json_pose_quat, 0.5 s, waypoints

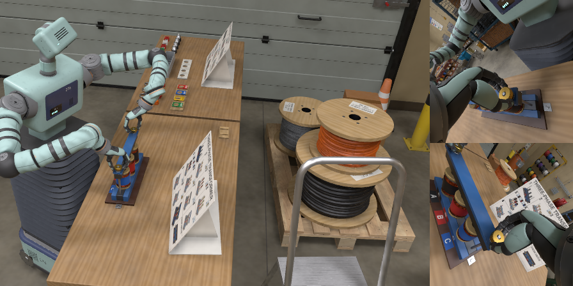R 534 -147 997, -1 0 -100, 60 80 0, 25, tips 13 20 105, 20 57 105, 5 57 105. L 421 95 998, 0 0 -100, 49 87 0, 25, tips 14 -20 105, 21 -57 106, 5 -58 105. Base. Camera 1469 -1170 2085, -37 73 -58, 87 49 6
{"right": {"position": [0.534, -0.147, 0.997], "rotation": [0.003, -0.319, -0.948, 0.000], "gripper": 0.025, "thumb": [0.013, 0.020, 0.105], "index": [0.020, 0.057, 0.105], "middle": [0.005, 0.057, 0.105]}, "left": {"position": [0.421, 0.095, 0.998], "rotation": [0.002, -0.251, -0.968, 0.000], "gripper": 0.025, "thumb": [0.014, -0.020, 0.105], "index": [0.021, -0.057, 0.106], "middle": [0.005, -0.058, 0.105]}, "base": [0.000, 0.000, 0.000]}

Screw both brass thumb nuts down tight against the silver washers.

{"right": {"position": [0.534, -0.146, 0.997], "rotation": [0.002, 0.115, -0.993, 0.000], "gripper": 0.032, "thumb": [0.013, 0.016, 0.105], "index": [0.020, 0.062, 0.105], "middle": [0.005, 0.061, 0.105]}, "left": {"position": [0.421, 0.095, 0.997], "rotation": [0.001, 0.211, -0.978, -0.004], "gripper": 0.033, "thumb": [0.015, -0.016, 0.105], "index": [0.021, -0.062, 0.106], "middle": [0.005, -0.061, 0.105]}}
